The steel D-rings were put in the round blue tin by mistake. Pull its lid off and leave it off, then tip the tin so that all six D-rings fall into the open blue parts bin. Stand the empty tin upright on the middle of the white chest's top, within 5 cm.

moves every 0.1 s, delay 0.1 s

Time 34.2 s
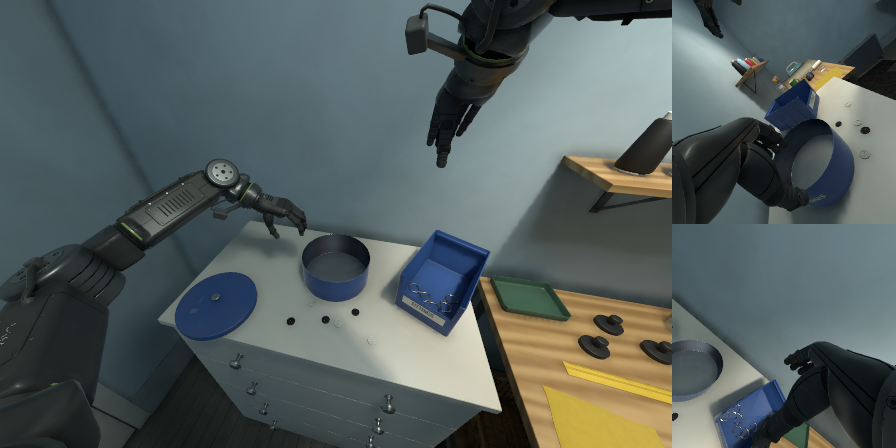C536 R536528332500600500522500597081t513490603i518589604m503590605r489590602l476588586e579493247 L466592359526597503404526506056t513495605i518426605m503426605r490426602l476425591e402568297

done
